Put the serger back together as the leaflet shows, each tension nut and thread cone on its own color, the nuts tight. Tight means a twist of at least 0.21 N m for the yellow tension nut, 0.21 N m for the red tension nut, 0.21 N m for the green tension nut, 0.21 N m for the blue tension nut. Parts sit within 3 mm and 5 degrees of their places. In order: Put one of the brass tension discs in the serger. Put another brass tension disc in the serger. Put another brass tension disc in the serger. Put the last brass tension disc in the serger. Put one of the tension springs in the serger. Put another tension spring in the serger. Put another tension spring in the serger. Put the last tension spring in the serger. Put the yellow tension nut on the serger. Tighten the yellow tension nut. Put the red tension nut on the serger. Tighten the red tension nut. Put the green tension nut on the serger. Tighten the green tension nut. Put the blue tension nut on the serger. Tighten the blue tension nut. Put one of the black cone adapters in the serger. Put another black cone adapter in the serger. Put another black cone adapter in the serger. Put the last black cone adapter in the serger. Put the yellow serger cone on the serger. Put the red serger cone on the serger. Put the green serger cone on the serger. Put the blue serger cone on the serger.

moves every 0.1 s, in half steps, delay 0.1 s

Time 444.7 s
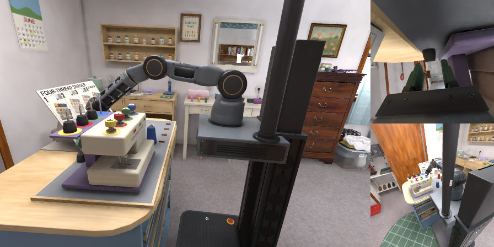C519 R402587412504564423600500505039e470509439

R492524467
R494532458
R498534460
R500528469
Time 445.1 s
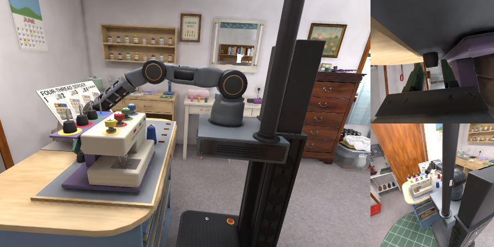C519 R401591405504564423600500506039e469513436

R500518480
hold
hold
R498502498500500500482
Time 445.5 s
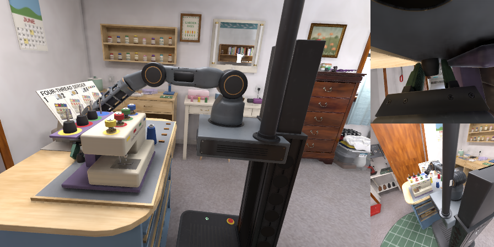C519 R402594402504564423600500505039e469516434

hold
R500504498
hold
hold
hold
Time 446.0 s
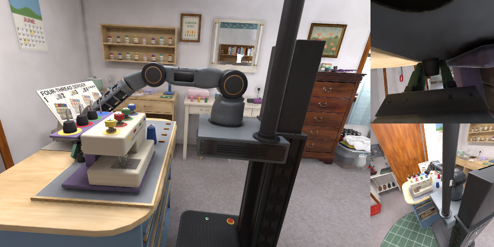C519 R402594402504564423600500505033e469516434

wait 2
R498488511
R497470525
R487448541
R479436551
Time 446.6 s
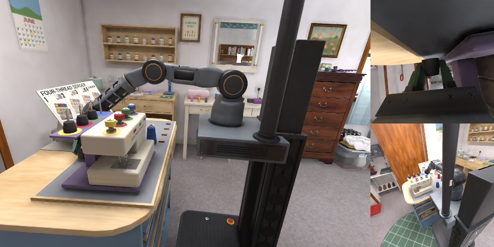C519 R401589406504564423600500505033e469513435

R466424557500498500500
R462418556
R474408546500496500500
R492398532
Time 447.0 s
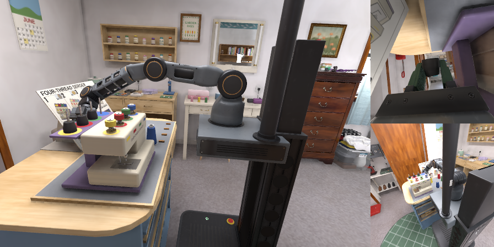C519 R394570419505564423600500507033e470510442

R510392519498498500500
R522392508
R532392496500502498500
R538396487502504498500
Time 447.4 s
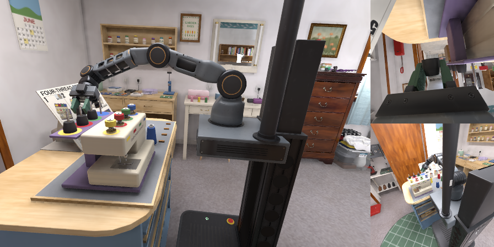C519 R398547422505563423600500507033e475492443

R551404478502504500500
R562416474502506500500
R572438472
R572462472500504500500
